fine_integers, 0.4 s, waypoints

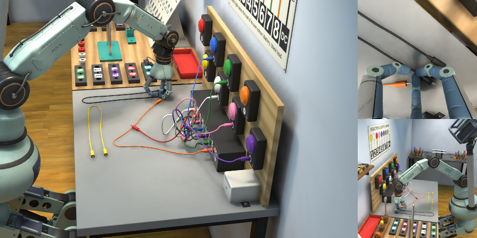R 501 279 3, -7 -1 -100, 99 10 -7, 10, tips 0 -23 133, 8 1 135, -8 1 135. Base. Camera 202 -1495 988, 18 84 -52, 98 -19 4
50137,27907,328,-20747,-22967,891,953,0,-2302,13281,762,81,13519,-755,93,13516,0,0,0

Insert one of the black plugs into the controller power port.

49871,27827,684,-20022,-22171,2500,0,0,-2320,13254,-348,-137,12906,352,-132,12902,14,-3,2
